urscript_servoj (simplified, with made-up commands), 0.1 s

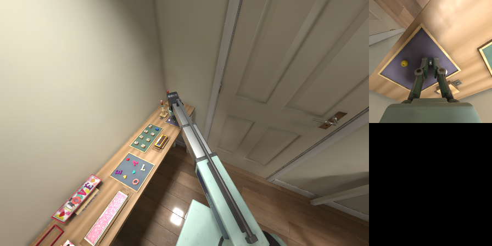R joints -45 90 171 171 0 -90 -5, 617 565 841, 0 0 -100, -77 64 0, 11. Torso joints 581. Camera 27 203 1569, 61 28 -74, 42 -91 0
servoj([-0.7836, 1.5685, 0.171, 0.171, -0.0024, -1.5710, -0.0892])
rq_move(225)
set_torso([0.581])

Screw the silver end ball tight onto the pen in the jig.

servoj([-0.7836, 1.5735, 0.171, 0.171, -0.0024, -1.5759, -0.0893])
rq_move(235)
